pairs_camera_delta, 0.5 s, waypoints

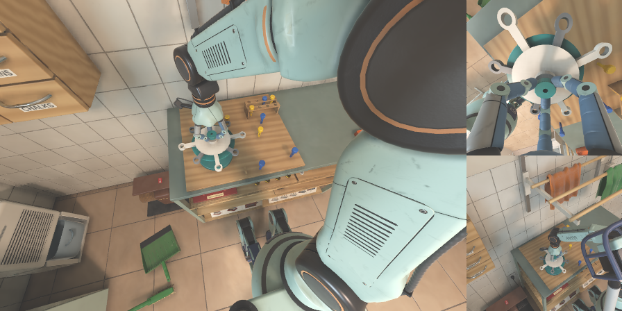R -76 -74 548, 0 50 87, 72 -60 35, 28, tips 0 -21 146, 21 9 146, -17 13 146. Base. Camera 596, 0 -50 -87

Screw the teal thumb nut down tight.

position x=+0 y=-3 z=-3 rotation rx=+0.0 ry=+0.0 rz=+0.1 grip=+10 thumb thumb_x=+0 thumb_y=-6 thumb_z=+0 index index_x=+4 index_y=+3 index_z=+1 middle middle_x=-5 middle_y=+3 middle_z=+1 | base forward=+0 left=+0 turn_left=+0.0
